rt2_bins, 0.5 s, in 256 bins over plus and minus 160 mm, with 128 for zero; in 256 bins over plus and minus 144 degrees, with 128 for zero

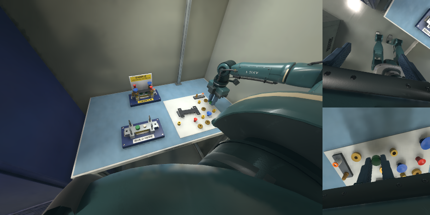R 318 -563 43, 0 0 -100, -95 30 0, 21. L 300 217 337, 0 0 -100, 0 -100 0, 110. Base. Head -34 46. Camera 96 -46 478, 58 -40 -71, -57 -82 0

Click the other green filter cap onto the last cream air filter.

0 141 201 141 128 128 128 255 128 128 128 128 128 128 0 128 128 128 128 128
